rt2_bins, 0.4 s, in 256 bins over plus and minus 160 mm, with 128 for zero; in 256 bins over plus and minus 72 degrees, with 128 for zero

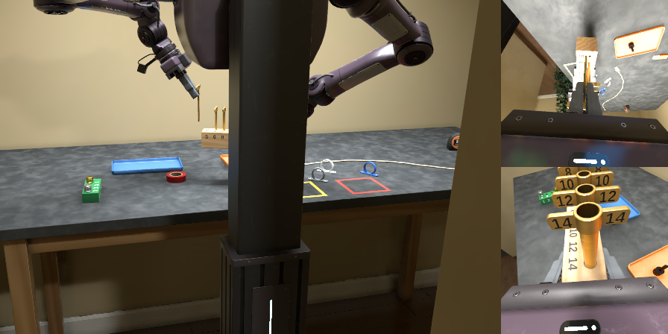R 434 -93 141, 29 80 -53, 94 -34 -1, 50. L 477 37 280, -19 -54 -82, 93 -37 3, 4. Base. Camera -1028 300 543, 91 -27 -31, -27 -96 2

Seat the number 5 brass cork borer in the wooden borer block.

0 128 127 128 128 128 128 163 130 106 119 129 130 131 255 128 128 128
